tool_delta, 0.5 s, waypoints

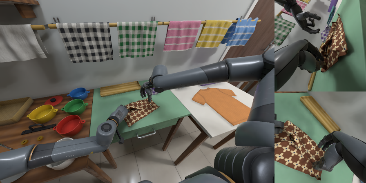R 63 441 460, 8 98 -17, -50 19 84, 50, tips 17 13 124, 27 80 125, 6 80 125, -13 40 66. L -98 503 381, -19 74 65, -60 43 -67, 0, tips 17 -44 121, 25 -59 125, 6 -54 123, -14 -43 56. Base. Head -17 40. Camera 1317, 0 64 77, 100 0 0

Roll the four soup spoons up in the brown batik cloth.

R482525495500500500499t500500500i500500500m500500500r500500499 L500500500t502486494i499511496m500504497r500500500 B500500500
